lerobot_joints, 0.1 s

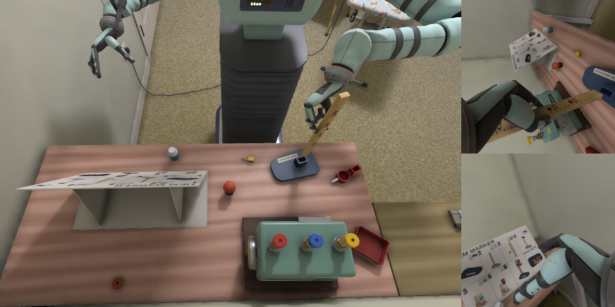R joints -41 25 49 140 86 -44 65, 283 -451 238, 75 51 -42, 59 -81 7, 81, tips 13 -10 103, 18 89 104, 3 90 105. L joints 72 65 -68 135 49 -71 33, 475 109 222, 67 22 -71, -31 95 0, 9, tips 14 -23 104, 13 -51 106, 6 -38 52. Torso joints 238. Base. Camera 829 -129 757, -46 1 -89, 0 100 1
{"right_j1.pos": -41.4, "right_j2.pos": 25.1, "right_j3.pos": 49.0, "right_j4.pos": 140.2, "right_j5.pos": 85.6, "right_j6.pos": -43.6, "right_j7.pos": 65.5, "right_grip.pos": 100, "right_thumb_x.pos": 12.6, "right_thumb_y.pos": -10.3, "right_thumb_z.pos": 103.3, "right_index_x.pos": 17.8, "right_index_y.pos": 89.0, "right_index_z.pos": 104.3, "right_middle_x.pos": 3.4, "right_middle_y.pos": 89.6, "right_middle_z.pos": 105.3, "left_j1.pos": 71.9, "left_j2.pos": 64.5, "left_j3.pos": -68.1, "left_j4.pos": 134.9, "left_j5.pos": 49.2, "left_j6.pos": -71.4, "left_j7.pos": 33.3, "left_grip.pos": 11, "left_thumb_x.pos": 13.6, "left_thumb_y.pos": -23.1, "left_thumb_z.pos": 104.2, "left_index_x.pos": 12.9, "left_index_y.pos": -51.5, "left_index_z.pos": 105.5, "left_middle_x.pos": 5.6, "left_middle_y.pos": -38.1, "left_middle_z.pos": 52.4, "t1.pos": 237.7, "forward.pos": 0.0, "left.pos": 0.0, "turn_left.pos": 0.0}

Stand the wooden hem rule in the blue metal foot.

{"right_j1.pos": -41.5, "right_j2.pos": 25.1, "right_j3.pos": 49.1, "right_j4.pos": 140.2, "right_j5.pos": 85.7, "right_j6.pos": -43.6, "right_j7.pos": 65.4, "right_grip.pos": 100, "right_thumb_x.pos": 12.6, "right_thumb_y.pos": -10.3, "right_thumb_z.pos": 103.3, "right_index_x.pos": 17.8, "right_index_y.pos": 89.0, "right_index_z.pos": 104.3, "right_middle_x.pos": 3.4, "right_middle_y.pos": 89.6, "right_middle_z.pos": 105.3, "left_j1.pos": 71.4, "left_j2.pos": 64.6, "left_j3.pos": -68.2, "left_j4.pos": 134.8, "left_j5.pos": 48.5, "left_j6.pos": -70.9, "left_j7.pos": 32.9, "left_grip.pos": 0, "left_thumb_x.pos": 13.9, "left_thumb_y.pos": -38.6, "left_thumb_z.pos": 99.3, "left_index_x.pos": 15.4, "left_index_y.pos": -36.1, "left_index_z.pos": 100.1, "left_middle_x.pos": 5.6, "left_middle_y.pos": -38.2, "left_middle_z.pos": 52.3, "t1.pos": 237.7, "forward.pos": 0.1, "left.pos": -0.1, "turn_left.pos": 0.0}
